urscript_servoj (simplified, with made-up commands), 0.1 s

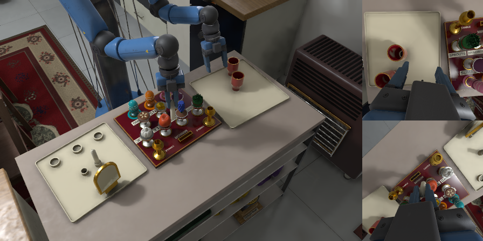R joints -18 27 89 -10 -107 43, 600 -86 214, 20 -11 -97, -49 -87 0, 17. L joints 6 -2 114 6 -91 -23, 495 238 145, 37 -6 -93, -30 -95 -6, 70. Torso joints 716. Base. Camera 1229 -521 1029, -51 38 -77, 62 78 -2
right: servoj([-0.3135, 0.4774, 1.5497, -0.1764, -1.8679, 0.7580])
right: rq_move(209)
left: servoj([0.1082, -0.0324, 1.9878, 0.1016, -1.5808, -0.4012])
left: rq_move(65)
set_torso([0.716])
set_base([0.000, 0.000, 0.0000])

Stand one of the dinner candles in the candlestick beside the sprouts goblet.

right: servoj([-0.3915, 0.5482, 1.4319, -0.1741, -1.8219, 0.7660])
right: rq_move(230)
left: servoj([0.2356, -0.0617, 1.9977, 0.1320, -1.5345, -0.4287])
set_base([0.000, 0.000, -0.0001])
